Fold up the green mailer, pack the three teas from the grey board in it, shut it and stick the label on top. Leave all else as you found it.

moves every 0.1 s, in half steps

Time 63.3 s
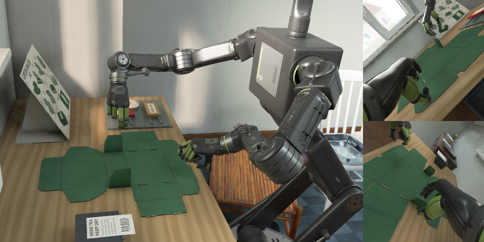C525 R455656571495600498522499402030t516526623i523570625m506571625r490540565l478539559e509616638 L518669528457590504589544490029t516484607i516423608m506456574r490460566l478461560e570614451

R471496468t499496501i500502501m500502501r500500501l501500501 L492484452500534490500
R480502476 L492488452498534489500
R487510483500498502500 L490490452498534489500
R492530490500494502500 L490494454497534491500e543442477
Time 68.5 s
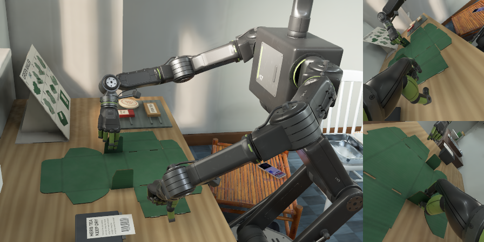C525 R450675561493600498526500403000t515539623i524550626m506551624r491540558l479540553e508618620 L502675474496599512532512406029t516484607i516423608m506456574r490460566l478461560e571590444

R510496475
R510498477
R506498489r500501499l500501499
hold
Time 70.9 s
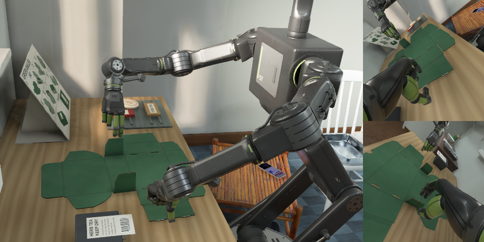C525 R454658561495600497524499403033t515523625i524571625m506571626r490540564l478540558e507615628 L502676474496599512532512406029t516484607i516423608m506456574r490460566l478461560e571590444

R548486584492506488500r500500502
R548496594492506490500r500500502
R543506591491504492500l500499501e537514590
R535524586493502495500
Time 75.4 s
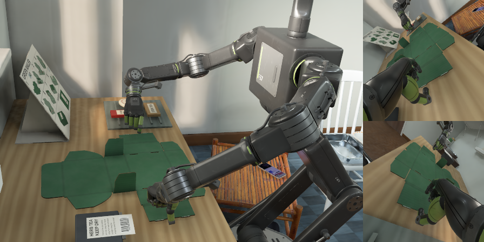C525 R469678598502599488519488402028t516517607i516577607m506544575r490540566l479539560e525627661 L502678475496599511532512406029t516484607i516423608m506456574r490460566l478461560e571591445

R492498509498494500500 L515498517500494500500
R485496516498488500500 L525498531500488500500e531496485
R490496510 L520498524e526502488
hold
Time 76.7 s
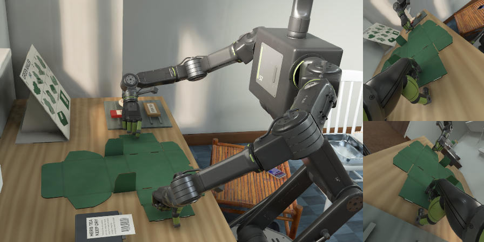C525 R467684599502599488523487404028t517517607i516577607m506544575r490540566l479539560e524629657 L506684479496599512537512408029t516483607i516423608m506456574r490460566l478461560e573595444

hold
hold
Lt501499500
hold
R505504497 L499500508
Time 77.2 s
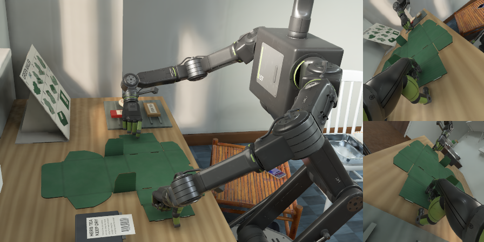C525 R467684599502599488523488404028t516517606i516577607m506544575r490540566l479539560e523629657 L506684479495599511537512408028t516483607i516423608m506456574r490460566l478461560e573595444

R505502493 L497498518
R509502485 L496498522
R510502479 L496498520
R509502485 L498498514t499500500
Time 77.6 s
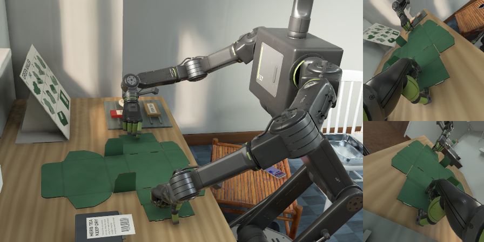C525 R467684597502599488523488403030t516515607i516577607m506544575r490540566l479539560e524629656 L504684483495599511537512408029t517484607i516423608m506456574r490460566l478461560e572595444

R508498489t500501500 L498496510
R508482489 L498480512
R509464485t500503499e495486507 L497460516
R510450479 L496448522t499497498
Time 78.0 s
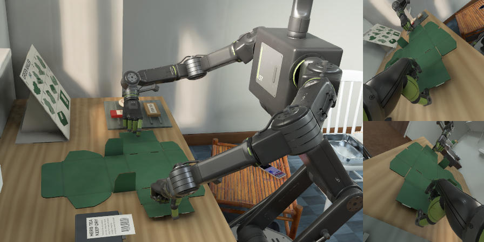C525 R468679596502599489523488403032t517513608i516577607m506544575r490540566l479539560e523628657 L504679484495599511537512408032t516486608i516423608m506456574r490460566l478461560e573592444

R513450472t499505497 L495448530
R515454462t499506497 L491454537t499495497
R518462456496498497500t499507497 L488462543504500501500t500494497
R519472451491498496500 L487470549510500502500t500494497
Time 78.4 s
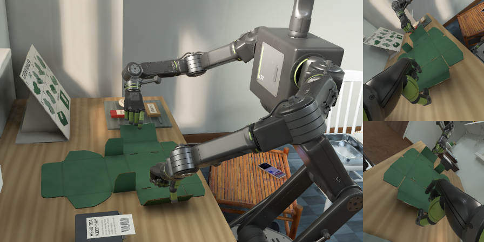C525 R470669590502599487523487404028t516517606i516577607m506544575r490540566l479539560e522625658 L502669490494599512537513408029t516484607i516423608m506456574r490460566l478461560e573586444

R519484449485498495500t500505498 L487482550515502505500t500494497
R519494449481498493500 L487492550519502505500
R517502450477500492500 L485500548521500508500t500500499
R517508452475500493500t500498501 L486506546523500508500t500503501
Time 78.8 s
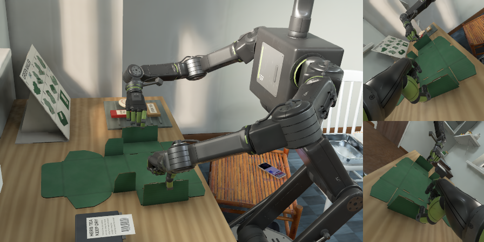C525 R473666579506596473523473407023t517523604i516577607m506544575r490540566l479539560e522628656 L499666500490596525536527411023t516477604i516423608m506456574r490460566l478461560e571589444

R518516456477500494500t499497501 L488512545525500510500t500504502
R516524458479500494500t499495502 L489522541523500510500t500506502
R515526460481500495500t500496501 L489526539519500507500t500505501
R514526468488500498500t500496501 L492526533
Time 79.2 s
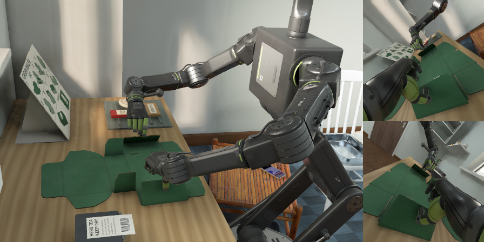C525 R476670571509592461522460411027t516518606i516577607m506544575r490540566l479539560e525634651 L496670508485591538534540415028t516482606i516423608m506456574r490460566l478461560e570599446

R512528476494500499500 L495528528504500503500
R509528483 L496528520t501502500
R506528489e498506487 L498528514
R505526493 L499526508
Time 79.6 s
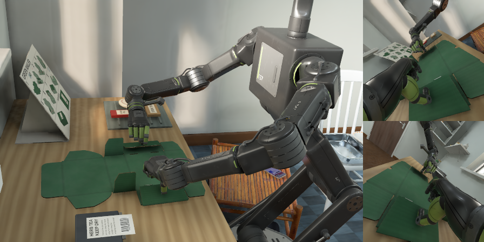C525 R477677566510591459522458412029t516516607i516577607m506544575r490540566l479539560e526637647 L495677513484591539534542416029t516484607i516423608m506456574r490460566l478461560e567604449

R503522496 L501524506
R502514498 L502514502
R502508500
L502504500t501501500
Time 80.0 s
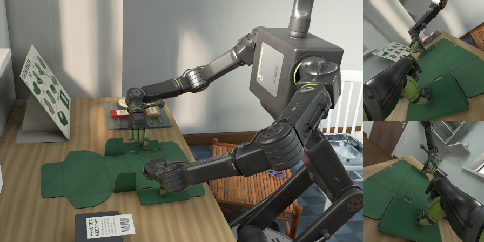C525 R478679566509591459522458412029t516516607i516577607m506544575r490540566l479539560e526637646 L495679514484591539534542416029t516484607i516423608m506456574r490460566l478461560e566606450

Rt501500500
Lt501500500
hold
R504502501 L504500501
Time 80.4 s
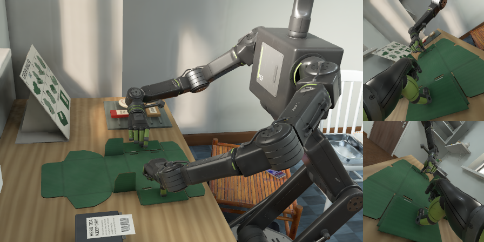C525 R477679566509591459522458412029t516517607i516577607m506544575r490540566l479539560e525637646 L495679514484591538534541415029t516484607i516423608m506456574r490460566l478461560e566606450

R505488493500500500500 L501480504500500500500
R506470487 L500458510496500497500
R507454485502500500500 L497448516494500497500
R506446489506500501500 L496448522492496497500t500500499
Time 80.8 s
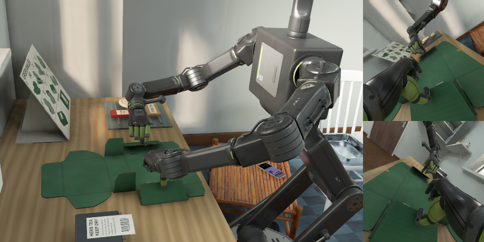C525 R478674563509592461522460411029t516516607i516577607m506544575r490540566l479539560e525636647 L494673515486592536534539414029t517484607i516423608m506456574r490460566l478461560e566600449

R505438495509500504500t500501499 L496452532491484496500
R505432497513500504500 L497458538492472497500t499500500
R502436498516500503500 L502474537494466499500t499500500
R502446502518500503500 L507488532498466500500
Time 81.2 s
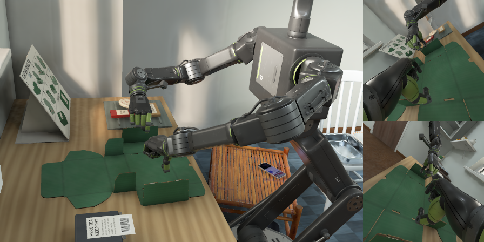C525 R479661563507595470523469408028t516518606i516577607m506544575r490540566l479539560e521630649 L493665522482594528550533420029t516483607i516423608m506456574r490460566l478461560e564589449

R500462512517498505500t500499500 L511498528500466502500
R495476526513498504500 L512502524501466504500
R490484543512498502500e493474519 L514504525501466504500
R487488559512498502500 L516506523504464503500
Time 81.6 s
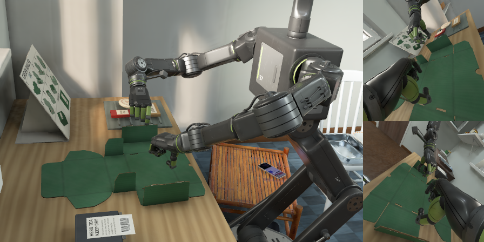C525 R477655570504598482525481405028t516517607i516577607m506544575r490540566l479539560e518624652 L496665528473594522570535438029t516483607i516423608m506456574r490460566l478461560e562586450

R483492574509496504500 L517508521503464505500
R482494578508496503500 L518508522503466505500
R489496551 L521508520503466505500
L521510518503464505500
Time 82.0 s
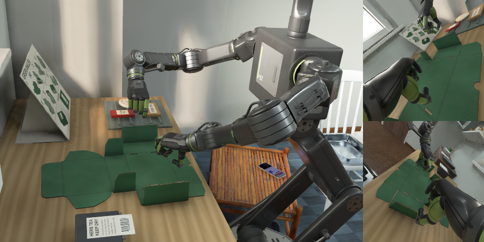C525 R474654583503599486527486405028t516517607i516577607m506544575r490540566l479539560e519621658 L500668532466592517583538460029t516483607i516423608m506456574r490460566l478461560e560592452

L522510516501464506500
L524508514501466506500
L524506514501464506500
L522506512499464506500e473548538
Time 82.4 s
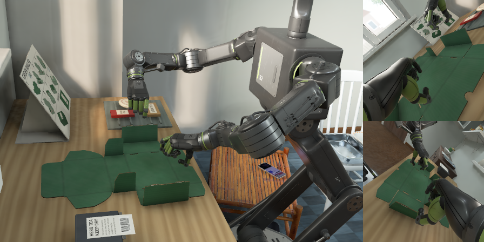C525 R474654583503599486527486405028t516517607i516577607m506544575r490540566l479539560e519621658 L504670535458591508589542483029t516483607i516423608m506456574r490460566l478461560e556603456

L522504512499464506500e472548544
L522504514499464506500e475554548
L524506514499464506500e478560553
L526508513499464506500e482560556
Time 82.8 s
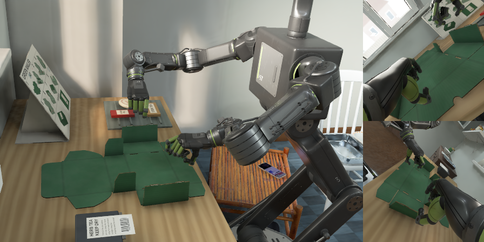C525 R474655583503599486527486405028t516517607i516577607m506544575r490540566l479539560e519620658 L509671538454589496589546507029t516483607i516423608m506456574r490460566l478461560e551614466

L530508514499464508500e485560560
R502496500500498500500 L532508514499468508500
L536510517497476508500
R502498498500500500500 L538512517497486508500e513556541
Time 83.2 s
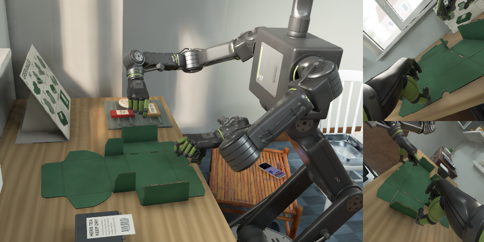C525 R474654583503599486527486405028t516517607i516577607m506544575r490540566l479539560e519620658 L516673541452586486583551525029t516483607i516423608m506456574r490460566l478461560e550627479

L540518517497494508500e540570524
L542520516499498508500e561574513
L529512507e546548506
L510502502499500504500
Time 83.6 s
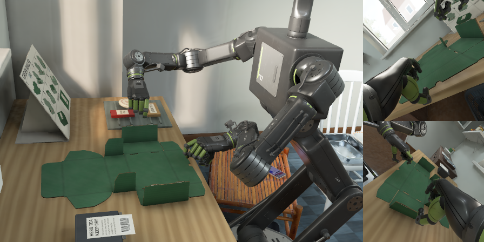C525 R474654583503599486527486405028t516517607i516577607m506544575r490540566l479539560e519620658 L522676543448584484580554526029t516483607i516423608m506456574r490460566l478461560e559640482

hold
hold
hold
R502496498
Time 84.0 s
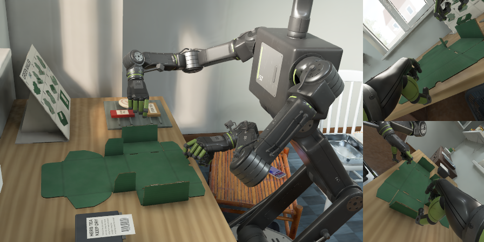C525 R474654583503599486527486405028t516517607i516577607m506544575r490540566l479539560e519621658 L522676544448584483580555526029t516483607i516423608m506456574r490460566l478461560e559640482

L504500499
R503496496 L505500497
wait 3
Rt500499501i500501502
Rt501495508i500507510m499501511
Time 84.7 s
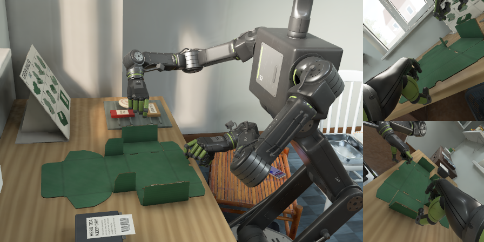C525 R474654583503599486527486405028t516517607i516577607m506544575r490540566l479539560e519621658 L522676543448584484580555526029t516483607i516423608m506456574r490460566l478461560e559640482

Rt502487515i502518516m499513533
Rt498477515i504524513m499541546
Rt499477509i506519506m501554538
Ri504507502m501548517
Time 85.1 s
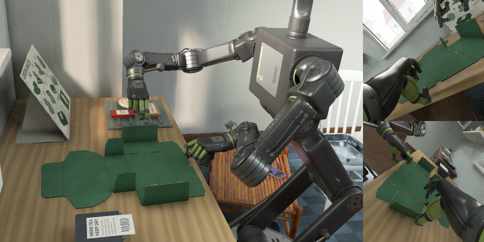C525 R474654583503599486527486405081t516495624i520603624m505579623r490540566l479539560e519621658 L522676543448584483580555526029t516483607i516423608m506456574r490460566l478461560e559640482

Rt499494499i504503500
Rt499497499m501512499
hold
Rm500502500
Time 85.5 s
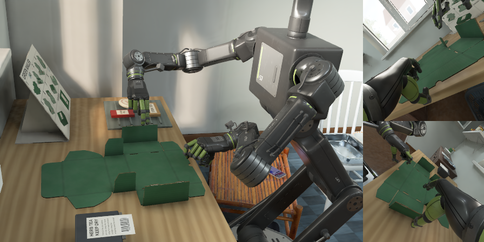C525 R474654583503599486527486405096t515488623i524604625m507606625r490540566l479539560e519621658 L522676543448584483580555526029t516483607i516423608m506456574r490460566l478461560e559640482

hold
R502500502502500500500t500515502i500491501m500490500
R501506508506500501500t500518502i500488501m500488500
R498510514508500501500t500516501m500489500
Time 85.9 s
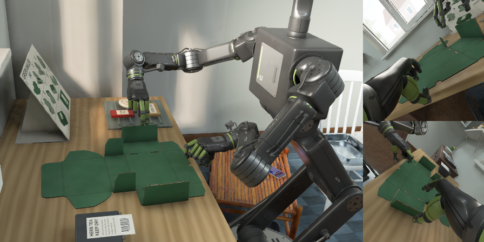C525 R474655584503599489527489404078t515502625i523593627m506596625r490540566l479539560e519620658 L522676543448584483580555526029t516483607i516423608m506456574r490460566l478461560e559640482

R499512516508500503500t500511500m500488500
R500510514508500503500t499505500i500495499m500488500
Rt500505500i500491499m500494500
Rm500495500
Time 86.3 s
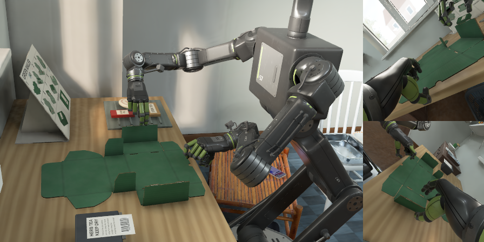C525 R473657587501600493527493404062t515509625i523587626m506585625r490540566l479539560e519620659 L522676543448584483580555526029t516483607i516423608m506456574r490460566l478461560e559640482

Rt500509499i500501500m500496499r500500499l500500499
Rt500501500i500499500m500498500
R502504498t500508500i500493500m500496500
R502520498t500503500i500496500m500495500
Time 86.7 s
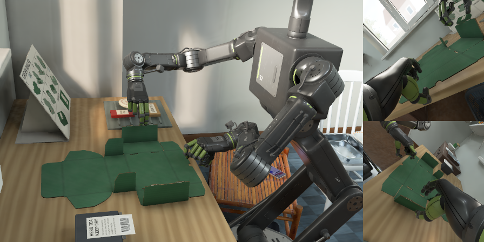C525 R473658587501600493527493404050t515516624i524580625m506581625r490540566l478539559e519620658 L522676543448584483580555526029t516483607i516423608m506456574r490460566l478461560e559640482

R502534500i500495500m500495500
R502538500t500503500i500495500m500495500
R502534498t500503500m500495500
R503532496t500503500i500495500m500495500
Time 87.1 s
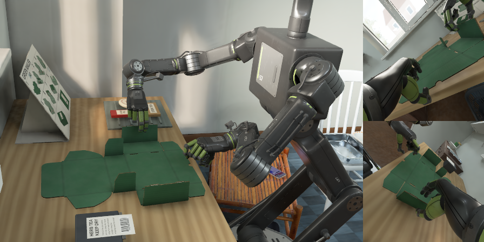C525 R473667587502600493527493404040t515520624i524575625m506574625r490540566l478539559e521623658 L522676543448584483580555526029t516483607i516423608m506456574r490460566l478461560e559640482

R503526496t500504500i500495500m500495500
Ri500495500m500495500
Rt500504500i500495500m500495500
Rt500504500i500495500m500495500
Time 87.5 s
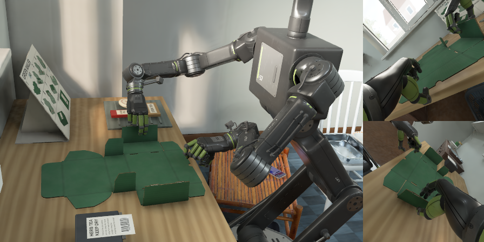C525 R473669586502600493527493404031t515523624i524570625m506569625r490540566l478539559e521625657 L522676543448584483580555526029t516483607i516423608m506456574r490460566l478461560e559640482

Rt500504500i500495500m500495500
Rt500504500i500495500m500495500
Rt500504500i500495500m500495500
Rt500504500i500495500m500495500
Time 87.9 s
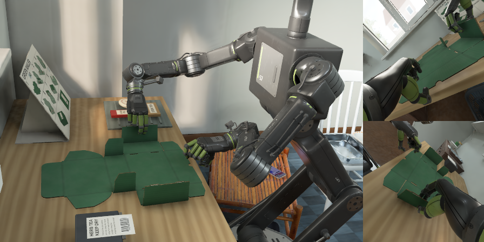C525 R473669586501600493527493404019t515528624i524563626m506562625r490540566l478539559e521625657 L522676543448584483580555526029t516483607i516423608m506456574r490460566l478461560e559640482

Rt500504500i500494500m500495500
Rt499504500i500494500m500495500
Rt499505500i500494500m500495500
Rt500505500i500494500m500495500
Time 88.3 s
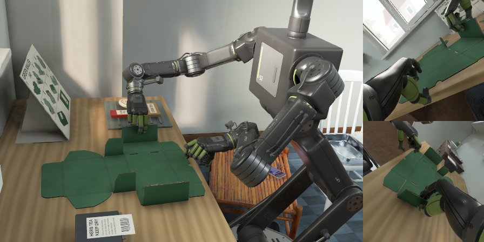C525 R473669586501600493527493404007t515534625i524556626m506556625r490540566l478539559e521625657 L522676543448584483580555526029t516483607i516423608m506456574r490460566l478461560e559640482

Rt500505500i500494500m500495500
Rt500505500m500496500
Rt500505500m500497500
Rt502515494i498492496m499493496r500500499
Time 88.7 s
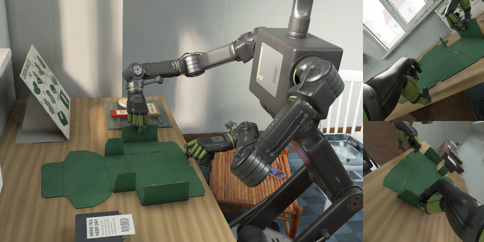C525 R473669586501600493527493404000t515537625i524552626m506552626r490540566l478539559e521625657 L522676543448584483580555526029t516483607i516423608m506456574r490460566l478461560e559640482

Rt504530485i496484492m499486491r500500497l501501498
Rt506541474i494479488m498480486
Rt506540476r500500497l501501497
Ri497479489r500500497
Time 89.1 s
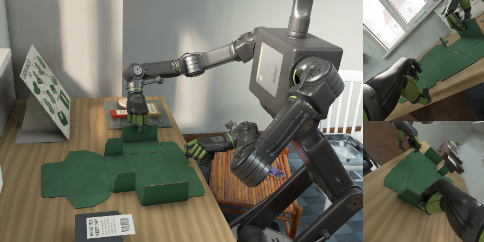C525 R473669586502600493527493404000t515540624i523551625m506551625r490540562l479540556e521625657 L522676543448584483580555526029t516483607i516423608m506456574r490460566l478461560e559640482

Ri495479489l500500498
R502492498r500500497l500500498
R503478496 L500504498e509506497
R503464492t506538477r500501497l500501498 L500508498e515510497
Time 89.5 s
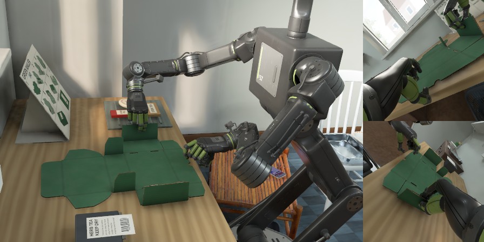C525 R473667586502600493527493404000t515540624i523551625m506551625r490540559l479540554e521624657 L522677543448584483580555526029t516483607i516423608m506456574r490460566l478461560e560641482

R504460491 L500508498e517512497
R506460491l500501498 L500506498500500500500e517510497
R505460493r499501498l500501498 L500508498e517510497
R503466492 L498506498e515510497
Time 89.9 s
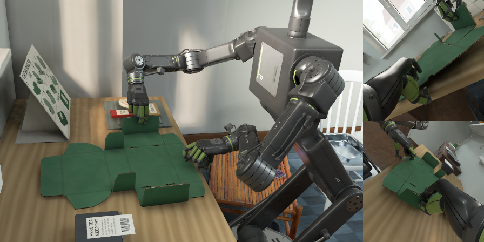C525 R474658584501600493527493404000t515540623i523551625m506551625r490541557l478542552e519621657 L522679543448584483580554526029t516483607i516423608m506456574r490460566l478461560e563643481

R503482496 L491502494e511506494
Rr500502499 L483500493e510502492
L481498493e510502492
L481498491e510502492
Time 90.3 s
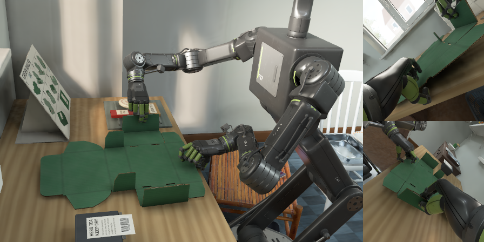C525 R474657584501600493527493404000t515540623i523551625m506551625r490543556l478542551e519621657 L518679542448584484580554526029t516483607i516423608m506456574r490460566l478461560e566644480

L479500490e510502492
R500504498 L481502491e507502495
R500520502 L491504494
R499534506
